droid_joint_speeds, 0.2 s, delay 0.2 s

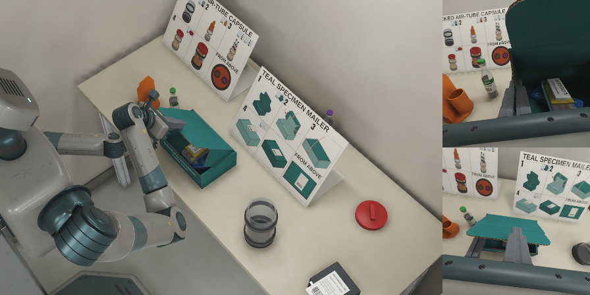R joints 31 -5 -62 106 -13 -104 58, 575 108 1050, 68 -2 -73, -2 -100 1, 0. L joints 2 27 -38 98 -45 -40 79, 622 230 889, 94 2 -35, 3 -100 3, 2. Torso joints 930. Base. Camera -74 -898 2697, 35 43 -83, 77 -64 -1

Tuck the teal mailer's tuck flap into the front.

[-0.16, 0.05, -0.11, 0.00, -0.12, 0.10, 0.09, 1.00, 0.00, 0.00, 0.00, 0.00, 0.00, 0.00, 0.00, 1.00, 0.000, 0.000, 0.000, 0.00]
